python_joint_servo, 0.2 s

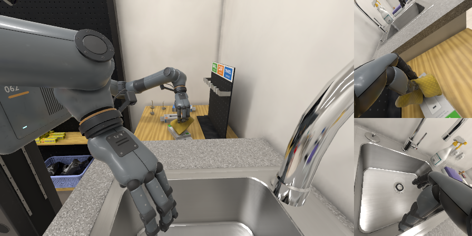R joints 111 89 -105 117 -108 75 -93, 521 -263 192, 0 0 -100, 82 -57 0, 96, tips 17 -13 122, 29 106 123, 6 107 125, -18 107 121. L joints 30 56 -13 98 91 -85 -45, 571 274 106, 0 -1 -100, -29 96 0, 0, tips 15 -35 124, 24 -52 125, 6 -53 125, -13 -48 121. Torso joints 595. Base. Camera 593 -466 440, -5 92 -40, 100 5 0
right.servo_j([1.929, 1.556, -1.826, 2.047, -1.876, 1.307, -1.620])
right.gripper.move(0.096)
right.move_thumb(0.017, -0.013, 0.122)
right.move_index(0.029, 0.106, 0.123)
right.move_middle(0.006, 0.107, 0.125)
right.move_ring(-0.018, 0.107, 0.121)
left.servo_j([0.523, 0.975, -0.229, 1.714, 1.587, -1.484, -0.779])
left.gripper.move(0.000)
left.move_thumb(0.015, -0.035, 0.124)
left.move_index(0.024, -0.052, 0.125)
left.move_middle(0.006, -0.053, 0.125)
left.move_ring(-0.013, -0.048, 0.121)
torso.move(0.595)
base.move(0.000, 0.000, 0.000)

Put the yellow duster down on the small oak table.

right.servo_j([1.929, 1.557, -1.826, 2.048, -1.877, 1.306, -1.620])
left.servo_j([0.519, 1.020, -0.171, 1.796, 1.637, -1.528, -0.708])
left.move_thumb(0.021, -0.070, 0.108)
left.move_index(0.022, -0.031, 0.115)
left.move_middle(0.006, -0.042, 0.119)
base.move(0.000, 0.000, 0.001)
